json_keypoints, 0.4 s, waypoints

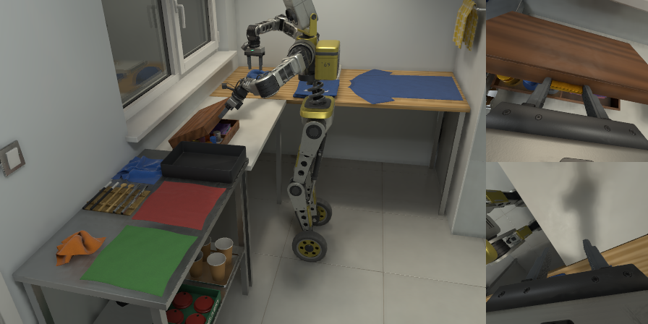R 356 -169 283, 0 0 -100, 97 -26 0, 60. L 423 268 169, 65 -2 -76, -3 -100 0, 60. Base. Camera -233 2149 959, 25 -84 -48, -96 -26 -5
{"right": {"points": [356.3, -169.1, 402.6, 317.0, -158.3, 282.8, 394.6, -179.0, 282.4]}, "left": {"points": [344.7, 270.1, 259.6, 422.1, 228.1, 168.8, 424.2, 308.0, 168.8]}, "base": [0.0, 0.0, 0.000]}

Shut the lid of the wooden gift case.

{"right": {"points": [356.3, -168.7, 402.6, 317.1, -158.0, 282.8, 394.6, -178.7, 282.4]}, "left": {"points": [326.2, 271.1, 223.1, 406.2, 232.1, 134.6, 408.2, 305.9, 134.6]}, "base": [0.1, 0.0, 0.000]}
